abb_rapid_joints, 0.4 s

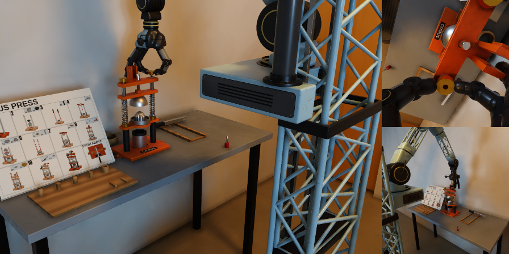R joints -2 32 -2 114 2 34 -24, 659 -1 308, 1 0 -100, 93 37 1, 25, tips 0 -25 157, 30 94 176, 0 23 160, -30 95 177. Torso joints 617. Base. Camera -520 963 629, 66 -67 -34, -71 -71 1
MoveAbsJ [-1.8,31.7,-2.4,113.5,2.5,34.5,-24.1], vmax, fine, tool0;
g_MoveTo 24.6;
Set_thumb [0.0,-25.2,157.4];
Set_index [30.3,94.3,176.1];
Set_middle [0.0,22.7,159.5];
Set_ring [-30.3,94.8,176.6];
Set_torso [616.8];
Set_base [0.0,0.0,0.0];

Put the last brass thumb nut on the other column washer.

MoveAbsJ [-1.8,32.1,-2.4,113.6,2.5,33.8,-24.1], vmax, fine, tool0;
g_MoveTo 8.4;
Set_thumb [0.0,-21.8,156.2];
Set_index [30.3,94.1,176.2];
Set_middle [0.0,17.6,157.4];
Set_ring [-30.3,94.7,176.7];
